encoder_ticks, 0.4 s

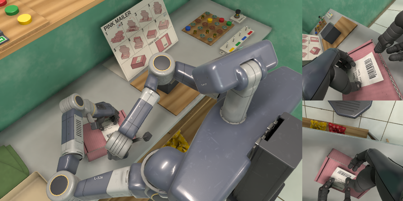R joints -30 96 -107 73 80 -94 -49, 390 126 115, 80 -43 -42, -37 20 -91, 23, tips 15 28 124, 24 66 125, 7 66 125, -10 40 66, -21 39 59. L joints 37 75 -82 77 106 -77 -65, 487 91 83, 1 0 -100, 19 98 0, 42, tips 14 -17 125, 21 -74 125, 4 -74 125, -12 -75 122, -27 -76 109. Torso joints 544. Base. Camera -130 490 1117, 43 -46 -78, -74 -68 -1
1705,3141,835,2877,2954,973,1489,23,15,28,124,24,66,125,7,66,125,-10,40,66,-21,39,59,2470,2897,1117,2928,3256,1171,1307,42,14,-17,125,21,-74,125,4,-74,125,-12,-75,122,-27,-76,109,544,0,0,2048

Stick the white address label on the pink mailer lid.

1783,3202,879,3094,3003,917,1611,24,15,27,125,24,67,125,7,67,125,-10,40,66,-21,39,58,2424,2917,1124,2861,3274,1164,1288,41,15,-18,125,21,-73,125,4,-75,126,-12,-75,122,-27,-76,109,544,0,0,2048
